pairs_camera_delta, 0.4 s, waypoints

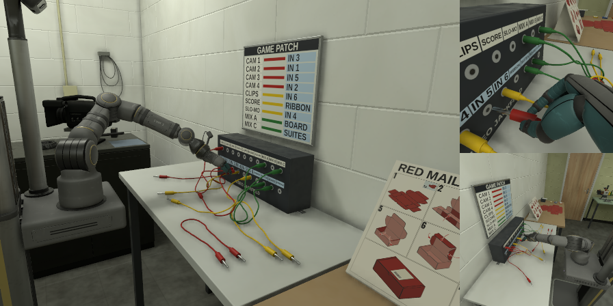R -5 75 1239, 52 63 57, 55 27 -79, 4, tips 13 26 104, 14 47 105, 5 38 53. Base. Camera 459, 1 -97 -24

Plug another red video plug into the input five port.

position x=+7 y=+18 z=+9 rotation rx=+0.4 ry=+2.6 rz=-0.5 grip=-4 thumb thumb_x=+4 thumb_y=+18 thumb_z=-6 index index_x=+3 index_y=-18 index_z=-9 middle middle_x=+0 middle_y=+0 middle_z=+0 | base forward=+0 left=+0 turn_left=+0.0
